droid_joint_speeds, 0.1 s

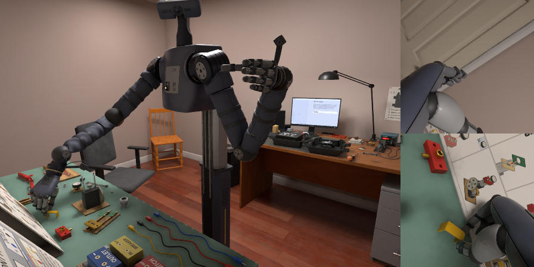R joints 44 12 -58 47 56 -35 -36, 648 -77 880, 17 -12 -98, 58 81 0, 5, tips 15 32 124, 16 59 125, 6 44 72, -10 40 64, -21 39 58. L joints -14 15 99 137 86 -71 67, 236 534 1397, 95 -29 8, -29 -96 -1, 96, tips 15 12 123, 21 -106 124, 4 -106 125, -13 -107 122, -28 -104 102. Torso joints 906. Base. Camera 637 978 1383, -54 -81 -23, -83 56 -2

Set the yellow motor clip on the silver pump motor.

[0.00, -0.01, 0.00, -0.02, 0.01, 0.00, -0.01, 1.00, 0.000, 0.000, 0.000, 0.000, 0.000, 0.000, 0.000, 0.000, 0.000, 0.000, 0.000, 0.000, 0.000, 0.000, 0.000, 0.00, 0.00, -0.01, 0.00, -0.01, 0.00, 0.00, 0.00, 0.000, 0.000, 0.000, 0.000, 0.000, 0.000, 0.000, 0.000, 0.000, 0.000, 0.000, 0.000, 0.000, 0.000, 0.000, 0.000, 0.000, 0.000, 0.00]
